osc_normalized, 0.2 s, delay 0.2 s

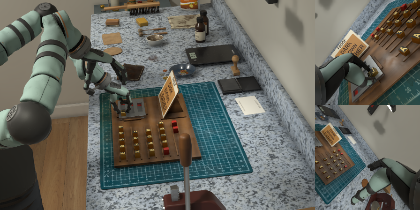R 419 -206 326, 0 0 -100, 100 0 0, 81, tips 13 -10 103, 18 89 104, 3 90 105. L 514 129 41, 3 1 -100, -99 17 -3, 10, tips 12 -23 104, 13 -55 106, 6 -37 57. Base. Camera 260 -1457 952, 20 85 -49, 96 -27 -6

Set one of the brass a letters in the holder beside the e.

[0.000, 0.000, 0.000, 0.000, 0.000, 0.000, -1.00, 0.000, 0.000, 0.000, 0.000, 0.000, 0.000, 0.000, 0.000, 0.000, -0.023, -0.067, 0.064, -0.005, 0.014, -0.002, 0.74, 0.000, 0.000, 0.000, 0.000, 0.000, 0.000, 0.002, 0.000, 0.009, 0.000, 0.000, 0.000]
